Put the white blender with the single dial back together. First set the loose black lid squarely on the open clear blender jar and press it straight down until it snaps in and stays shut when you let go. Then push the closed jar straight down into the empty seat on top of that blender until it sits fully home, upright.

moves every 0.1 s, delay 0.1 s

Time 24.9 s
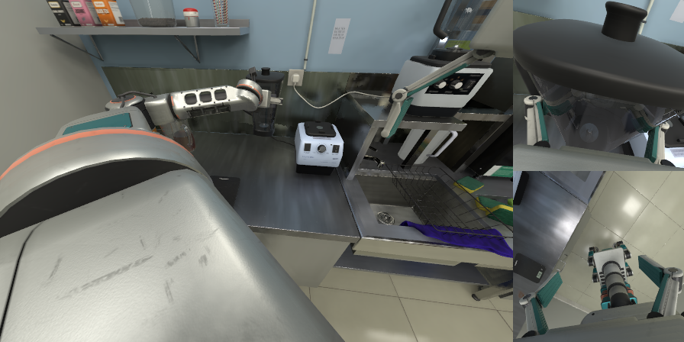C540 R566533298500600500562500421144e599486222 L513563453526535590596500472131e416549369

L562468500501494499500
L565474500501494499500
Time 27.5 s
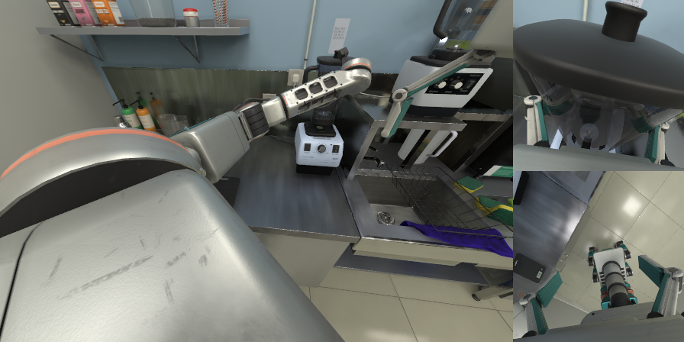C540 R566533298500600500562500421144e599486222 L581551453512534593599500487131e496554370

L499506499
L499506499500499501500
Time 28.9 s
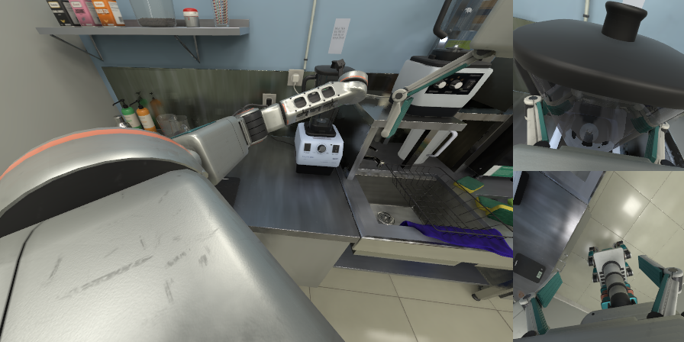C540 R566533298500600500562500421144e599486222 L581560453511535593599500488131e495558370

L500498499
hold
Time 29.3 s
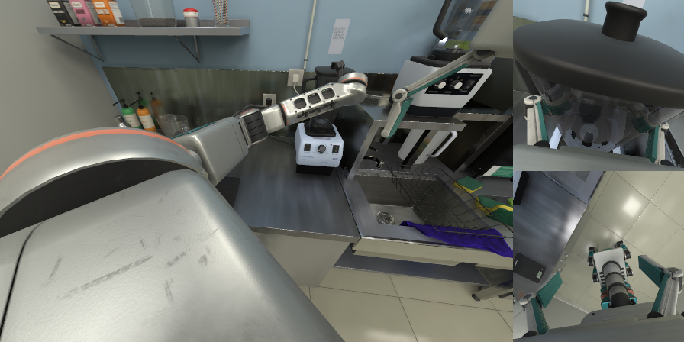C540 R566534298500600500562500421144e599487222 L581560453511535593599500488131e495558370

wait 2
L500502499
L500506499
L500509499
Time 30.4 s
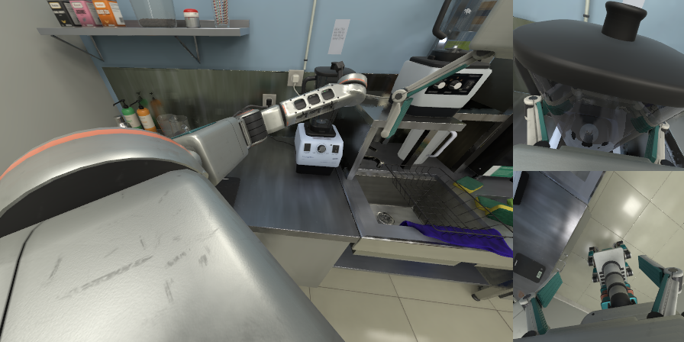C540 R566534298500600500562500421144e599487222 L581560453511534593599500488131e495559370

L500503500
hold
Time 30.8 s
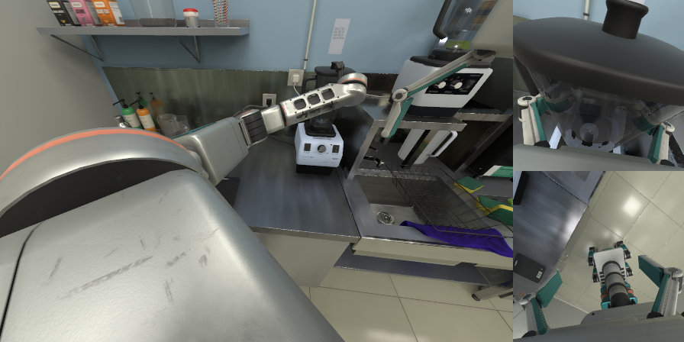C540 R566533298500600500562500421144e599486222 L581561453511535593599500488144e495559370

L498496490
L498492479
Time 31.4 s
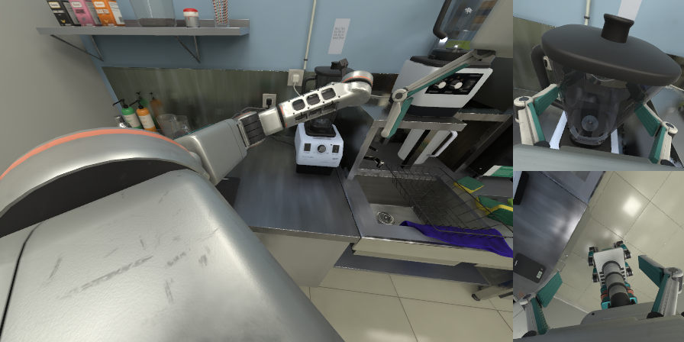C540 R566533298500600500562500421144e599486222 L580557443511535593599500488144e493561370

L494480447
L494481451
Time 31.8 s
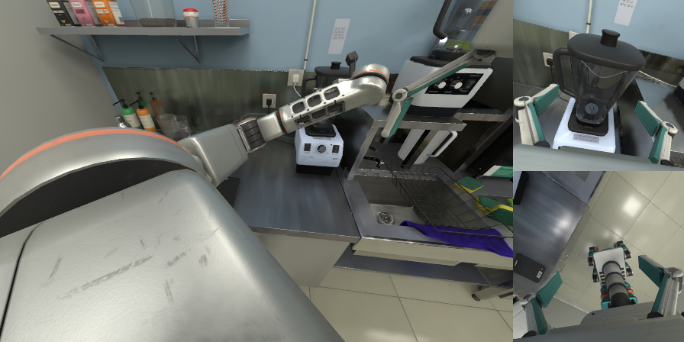C540 R566533298500600500562500421144e599486222 L578551426512535593599500487144e494565368

L498494482
hold
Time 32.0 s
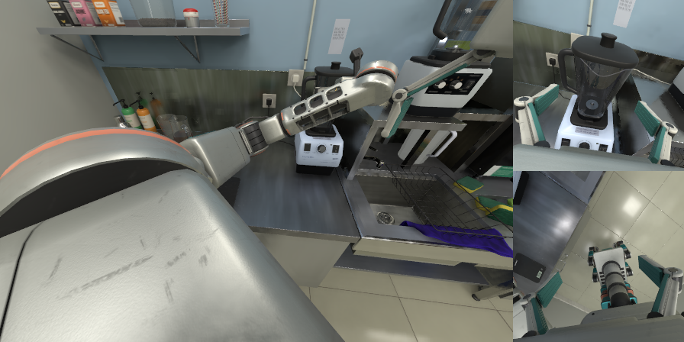C540 R566533298500600500562500421144e599487222 L577548420512535593599500488144e496567367

hold
hold
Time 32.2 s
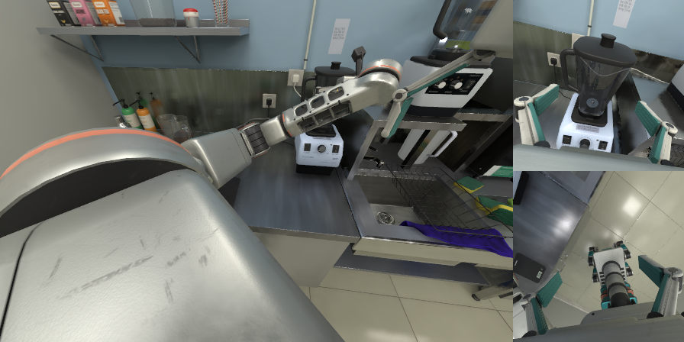C540 R566533298500600500562500421144e599486222 L577548418511535593599500488144e497568366

hold
hold
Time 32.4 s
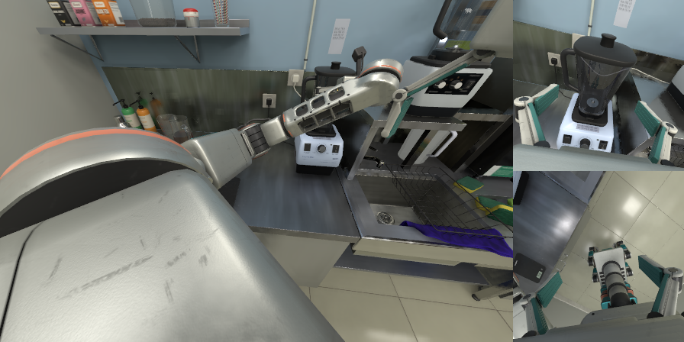C540 R566533298500600500562500421144e599486222 L577548418511535593599500488144e498568366

hold
L500500501
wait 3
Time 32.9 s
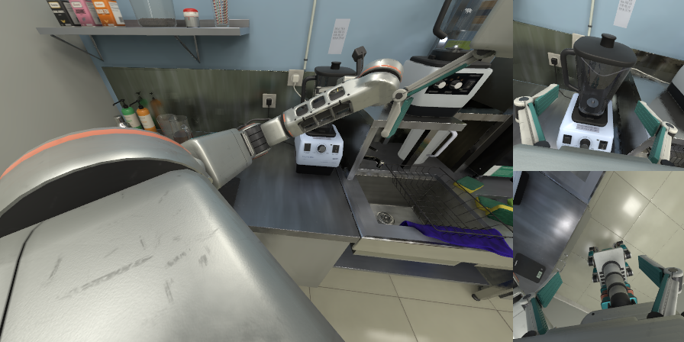C540 R566533298500600500562500421144e599486222 L577548418511535593599500488144e498568366

hold
hold
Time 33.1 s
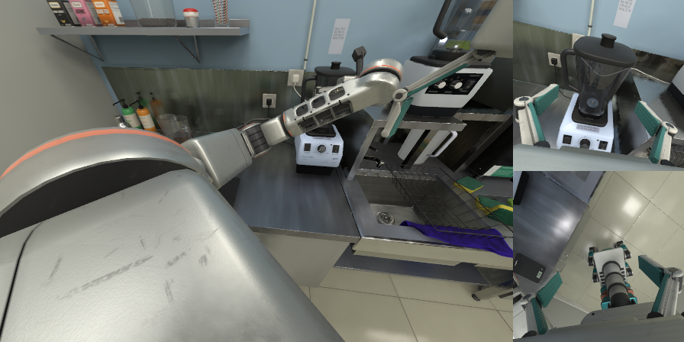C540 R566533298500600500562500421144e599486222 L577548418511535593599500488144e498568366

hold
hold
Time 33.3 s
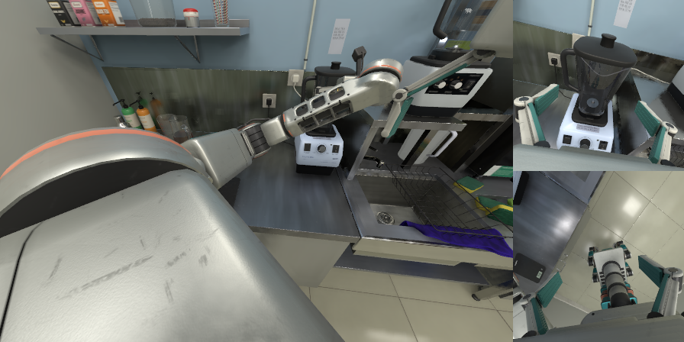C540 R566533298500600500562500421144e599486222 L577548418511535593599500488144e498568366

hold
hold
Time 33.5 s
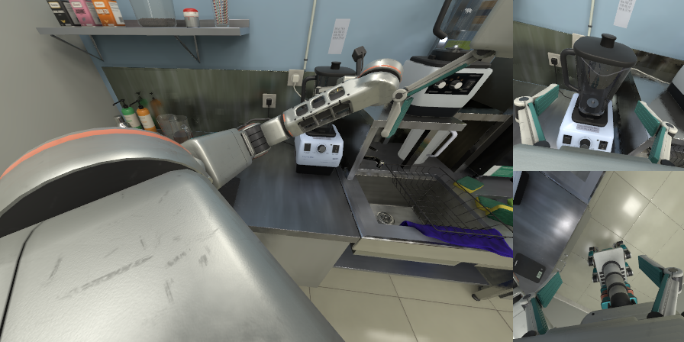C540 R566533298500600500562500421144e599486222 L577548418511535593599500488144e498568366

done
